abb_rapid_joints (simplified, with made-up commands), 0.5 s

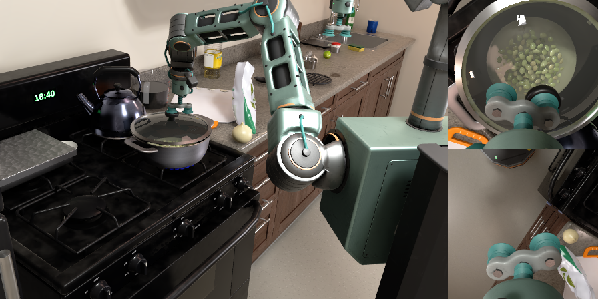R joints 154 -8 32 60 -66 -98 98, 459 25 442, 0 0 -100, 0 100 0, 40. L joints 134 -5 -52 88 -56 -44 7, 548 440 184, 1 3 -100, 0 100 3, 0. Torso joints 688. Camera -635 544 675, 87 -18 -46, -17 -98 6
T_ROB_R: MoveAbsJ [153.6,-7.9,32.0,60.1,-65.8,-98.3,97.7], v10, fine, tool0;
T_ROB_R: g_MoveTo 40.0;
T_ROB_L: MoveAbsJ [133.5,-4.7,-52.1,87.8,-55.8,-44.4,7.4], v10, fine, tool0;
T_ROB_L: g_MoveTo 0.0;
Set_torso [687.6];

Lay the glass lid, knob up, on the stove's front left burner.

T_ROB_R: MoveAbsJ [153.6,-7.9,31.9,60.1,-66.0,-98.2,97.7], v10, fine, tool0;
T_ROB_L: MoveAbsJ [137.3,-2.6,-52.7,85.7,-58.6,-49.2,8.7], v80, fine, tool0;
